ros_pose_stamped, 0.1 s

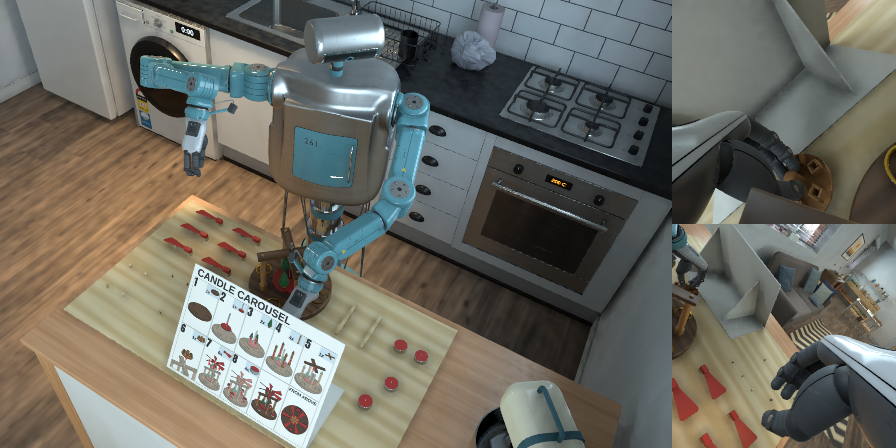R 385 -300 1202, 0 0 -100, 100 0 0, 23, tips 15 27 124, 24 66 125, 6 66 126. L 663 57 961, 0 0 -100, -96 29 0, 11, tips 16 -33 124, 24 -59 125, 6 -60 126. Base. Camera 1540 286 2264, -70 -11 -70, -23 97 8
right_pose: {position: {x: 0.3854, y: -0.3002, z: 1.2019}, orientation: {x: 0.706, y: 0.708, z: 0.000, w: 0.001}}
right_gripper: {position: 0.0234}
right_thumb: {thumb_x: 0.0147, thumb_y: 0.0274, thumb_z: 0.1245}
right_index: {index_x: 0.0241, index_y: 0.0659, index_z: 0.1254}
right_middle: {middle_x: 0.0063, middle_y: 0.0658, middle_z: 0.1256}
left_pose: {position: {x: 0.6628, y: 0.0566, z: 0.9609}, orientation: {x: -0.597, y: 0.802, z: -0.002, w: 0.001}}
left_gripper: {position: 0.0111}
left_thumb: {thumb_x: 0.0155, thumb_y: -0.0333, thumb_z: 0.1245}
left_index: {index_x: 0.0239, index_y: -0.0591, index_z: 0.1254}
left_middle: {middle_x: 0.0063, middle_y: -0.0598, middle_z: 0.1257}
base: {forward: 0.0000, left: 0.0000, turn_left: 0.000}

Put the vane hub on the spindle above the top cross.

right_pose: {position: {x: 0.3854, y: -0.3001, z: 1.2018}, orientation: {x: 0.706, y: 0.708, z: 0.000, w: 0.001}}
right_gripper: {position: 0.0236}
right_thumb: {thumb_x: 0.0148, thumb_y: 0.0273, thumb_z: 0.1245}
right_index: {index_x: 0.0241, index_y: 0.0663, index_z: 0.1254}
right_middle: {middle_x: 0.0063, middle_y: 0.0653, middle_z: 0.1257}
left_gripper: {position: 0.0098}
left_thumb: {thumb_x: 0.0155, thumb_y: -0.0321, thumb_z: 0.1244}
left_index: {index_x: 0.0238, index_y: -0.0541, index_z: 0.1254}
left_middle: {middle_x: 0.0063, middle_y: -0.0604, middle_z: 0.1252}
base: {forward: -0.0001, left: 0.0000, turn_left: 0.000}
